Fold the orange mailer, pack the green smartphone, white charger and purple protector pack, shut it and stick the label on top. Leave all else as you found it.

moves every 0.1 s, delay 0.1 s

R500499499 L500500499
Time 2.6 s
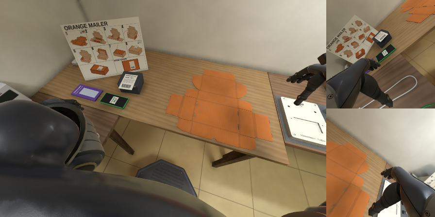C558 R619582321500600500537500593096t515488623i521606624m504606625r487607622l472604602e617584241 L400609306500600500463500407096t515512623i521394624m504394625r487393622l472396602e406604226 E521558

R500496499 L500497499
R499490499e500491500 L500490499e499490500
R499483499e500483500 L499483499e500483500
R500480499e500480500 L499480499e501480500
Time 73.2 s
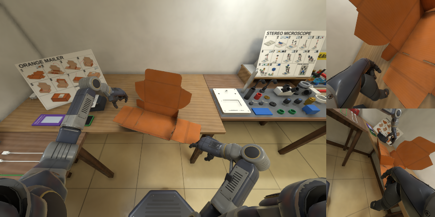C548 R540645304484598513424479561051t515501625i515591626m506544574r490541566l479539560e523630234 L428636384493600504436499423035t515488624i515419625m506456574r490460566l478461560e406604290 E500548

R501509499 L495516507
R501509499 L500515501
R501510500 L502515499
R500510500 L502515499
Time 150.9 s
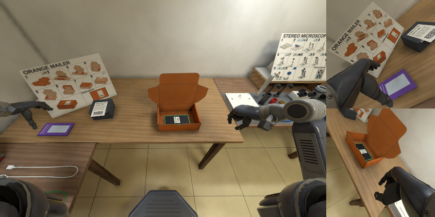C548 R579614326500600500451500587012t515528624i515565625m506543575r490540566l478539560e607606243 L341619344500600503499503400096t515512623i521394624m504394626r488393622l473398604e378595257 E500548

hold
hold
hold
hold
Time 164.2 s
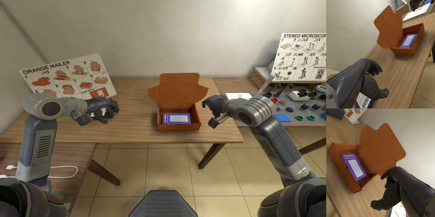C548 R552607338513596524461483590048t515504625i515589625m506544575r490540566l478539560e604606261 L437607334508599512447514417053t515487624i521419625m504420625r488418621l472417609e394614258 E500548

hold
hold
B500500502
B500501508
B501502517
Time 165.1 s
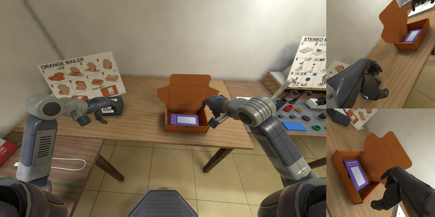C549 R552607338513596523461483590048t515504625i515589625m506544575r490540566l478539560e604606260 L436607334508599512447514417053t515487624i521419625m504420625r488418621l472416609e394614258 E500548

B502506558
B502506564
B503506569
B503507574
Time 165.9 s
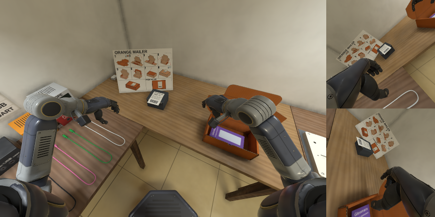C548 R552606338513596523461483591048t515504625i515589625m506544575r490540566l478539560e604606261 L437607334508599512447514417053t515487624i521419625m504420625r488418621l472416609e394614258 E500548

B503507580
B503508578
B503507575
B503507571
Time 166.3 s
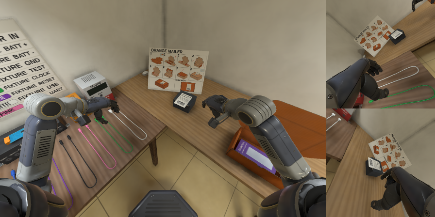C548 R552606338513596523461483591048t515504625i515589625m506544575r490540566l478539560e604606261 L437607334508599512447514417053t515487624i521419625m504420625r488418621l472416609e394614258 E500548

B503506566
B503506560
B502505554
B502504547
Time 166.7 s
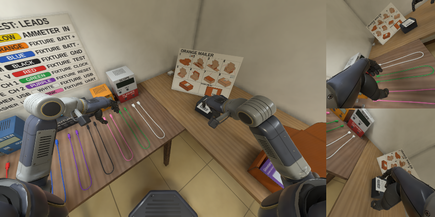C549 R552607337513596523461483591048t515504625i515589625m506544575r490540566l478539560e605606258 L437607334508599512447514417053t515487624i521419625m504420625r488418621l472417609e395614259 E500548

B501503539
B501503530
B501502521
B501501512
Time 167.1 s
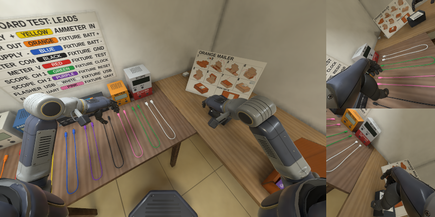C548 R552606338513596524461483591048t515504625i515589625m506543575r490540566l478539560e604606261 L437607334508599512447514417053t515487624i521419625m504420625r488418621l472417609e394614258 E500548

hold
hold
hold
hold
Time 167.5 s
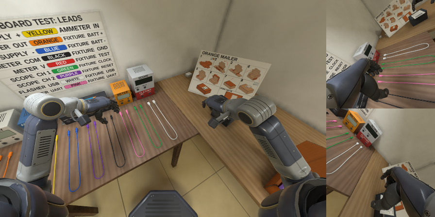C548 R552607338513596524461483590048t515504625i515589625m506544575r490540566l478539560e604606261 L437606334508599512447514417053t515487624i521419625m504420625r488418621l472416609e394614258 E500548

hold
hold
B501498505
B503495515
B506491527
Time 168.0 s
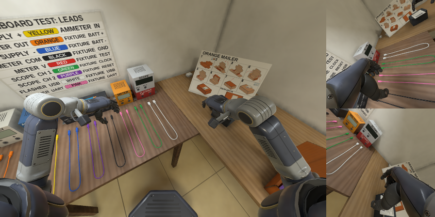C548 R552606338513596524461483590048t515504625i515589625m506543575r490540566l478539560e604606259 L437606334508599512447514417053t515487624i521419625m504420625r488418621l472416609e394614259 E500548

B508487538
B511484549
B513481558
B515479565
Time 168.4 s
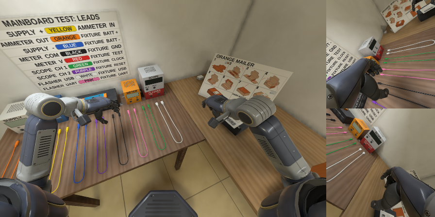C548 R552607338513596524461483591048t515504625i515589625m506544575r490540566l478539560e604606257 L437607334508599512447514417053t515487624i521419625m504420625r488418621l472416609e393614260 E500548

B516477571
B517476575
B517475576
B517476575
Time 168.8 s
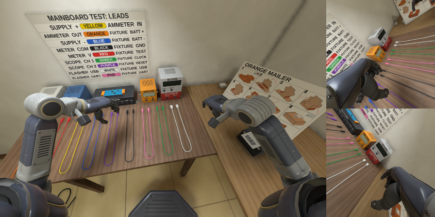C548 R552607338513596523461483591048t515504625i515589625m506544575r490540566l478539560e604606261 L437607334508599512447514417053t515487624i521419625m504420625r488418621l472416609e394614258 E500548

B517477573
B516478569
B514480562
B511482553
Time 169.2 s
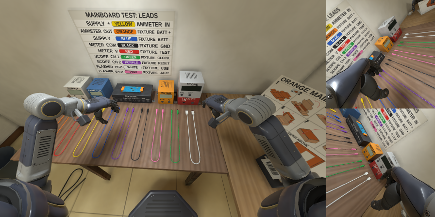C549 R552607338513596523461483591048t515504625i515589625m506544575r490540566l478539560e604606258 L436607334508599512447514417053t515487624i521419625m504420625r488418621l472416609e393614259 E500548

B509485544
B507489533
B505493521
B502497509
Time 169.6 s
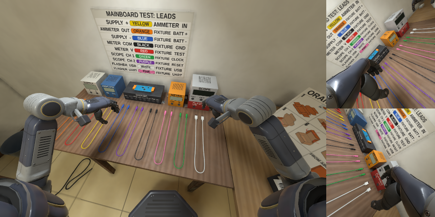C549 R552607337513596523461483591048t515504625i515589625m506544575r490540566l478539560e604606260 L436606334508599512447514417053t515487624i521419625m504420625r488418621l472417609e393614258 E500548

hold
hold
hold
hold
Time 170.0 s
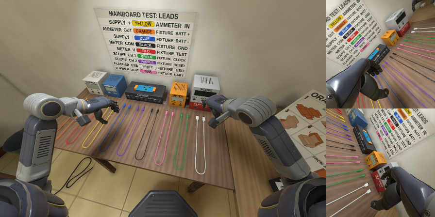C548 R552606338513596524461483590048t515504625i515589625m506544575r490540566l478539560e604606261 L437606334508599512447514417053t515487624i521419625m504420625r488418621l472416609e394614258 E500548

hold
R520504505501503496500
R539508511501507493500
R546510513501508492500
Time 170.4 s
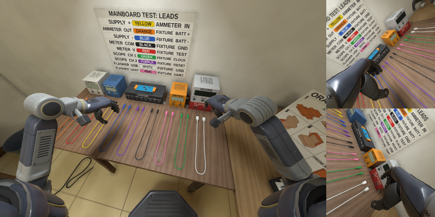C548 R563609341521595523466485593048t515504625i515589625m506544575r490540566l478539560e605606257 L437607334508599512447514417053t515487624i521419625m504420625r488418621l472417609e394614258 E500548

R546510514501508491500e505498487
R546510514501508491500e506497488
R546510514501508491500e505498490
R546510514502508491500e503499492
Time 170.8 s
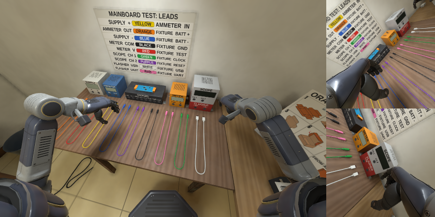C548 R584614347536591521476488596048t515504625i515589625m506544575r490540566l478539560e607605252 L437607334508599512447514417053t515487624i521419625m504420625r488418621l472417609e394614258 E500548

R545510514502508492500e502499494
R545510514502508492500e502498497
R545511514501508491500
R545511516501508491500
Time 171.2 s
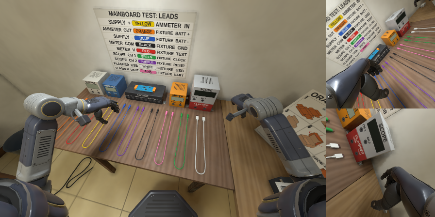C548 R602618353548586517485489598048t515504625i515589625m506543575r490540566l478539560e608605251 L437606334508599512447514417053t515487624i521419625m504420625r488418621l472417609e394614258 E500548

R544512518501508491500
R543512519501509491500
R542513520500509492500e501493516
R541513521499510492500e501490521
